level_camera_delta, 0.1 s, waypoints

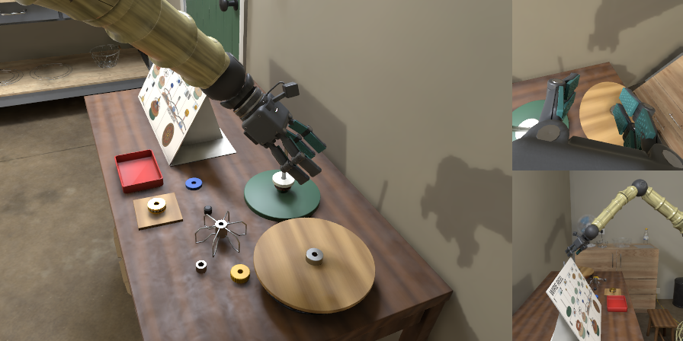R 122 482 680, 74 64 -18, -24 0 -97, 70. Camera 697, 2 60 80, 100 -4 0

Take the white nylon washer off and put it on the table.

R485472589500500500500
